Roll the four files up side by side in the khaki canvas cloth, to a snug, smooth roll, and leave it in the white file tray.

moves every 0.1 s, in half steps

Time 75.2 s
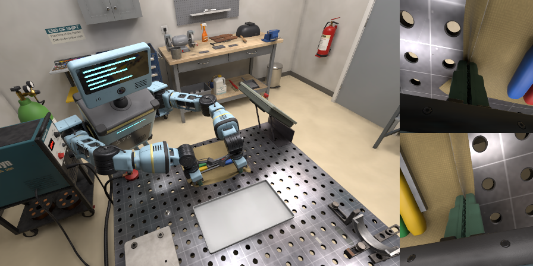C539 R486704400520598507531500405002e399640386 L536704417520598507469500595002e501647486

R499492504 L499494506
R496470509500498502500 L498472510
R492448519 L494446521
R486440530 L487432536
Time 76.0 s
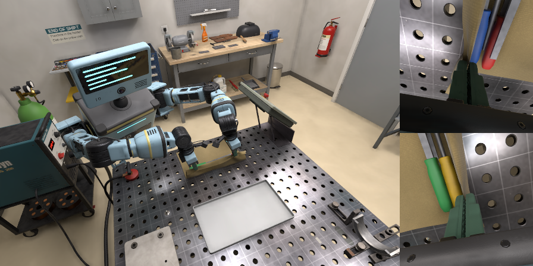C539 R480690414519598507532500405002e397630387 L530690434520598507469500595002e507638505

R481520555 L478528561
R486532542500500500540 L485536544500500500540
R489524524502500500540 L491530525502500500540
R494506511502500500540 L496510509502500500540
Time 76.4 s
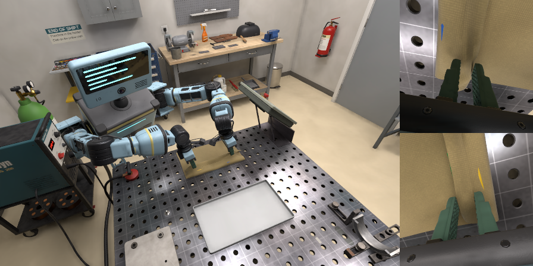C539 R477694422519598507532501405031e398629388 L527695442520598507469500595025e509641515

R490496498500500500527 L509494504500500500532
R482494490 L525492507
R469500482 L543500511
R460510478 L555512513
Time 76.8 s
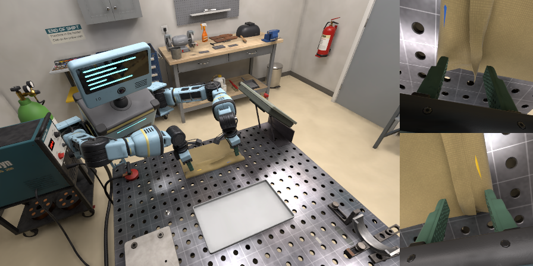C539 R472694420519598507532500405050e394628385 L534695444520598507469500595050e509642516

R465522481 L547524511e504506503
R478528489 L529530510
R487526506 L509526514
R490518520500500500496 L497518524500500500496
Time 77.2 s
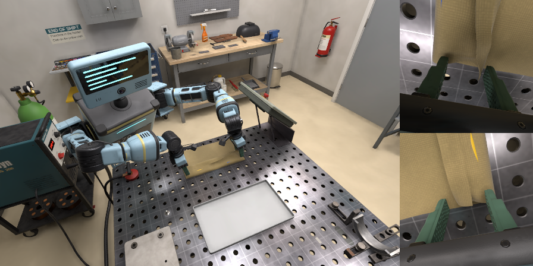C539 R468699419519598507531501405049e391629380 L539700447520598507469500595050e510643517

R487510532 L487510532
R486504538 L484502538
R490500529 L489500526
Re503516496 L496500511
